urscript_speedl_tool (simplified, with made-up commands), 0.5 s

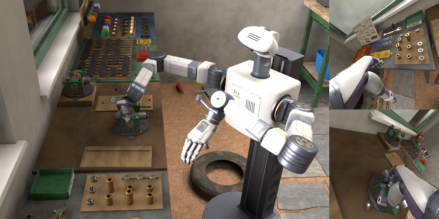R -197 987 1519, -2 100 -1, -55 0 84, 14, tips 17 26 107, 17 67 107, 7 43 73, -10 41 61, -22 40 57. L 123 865 1095, 0 100 0, 79 0 61, 96, tips 15 12 123, 21 -106 124, 4 -106 125, -13 -107 122, -28 -104 102. Base. Camera 1085, 0 52 85, 100 -1 0

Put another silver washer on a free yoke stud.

right: speedl(in_tool([-0.001, 0.002, -0.019, 0.00, 0.00, 0.00]), a=5)
right: rq_move(211)
right: set_thumb([0.000, -0.003, -0.003])
right: set_index([0.001, 0.004, 0.000])
right: set_middle([0.000, 0.001, 0.002])
right: set_ring([0.000, 0.000, 0.008])
right: set_little([0.002, -0.002, 0.005])
left: speedl(in_tool([0.000, 0.000, 0.000, 0.00, 0.00, 0.00]), a=5)
left: rq_move(0)
left: set_thumb([0.000, 0.000, 0.000])
left: set_index([0.000, 0.000, 0.000])
left: set_middle([0.000, 0.000, 0.000])
left: set_ring([0.000, 0.000, 0.000])
left: set_little([0.000, 0.000, 0.000])
set_base([0.000, 0.000, 0.000])
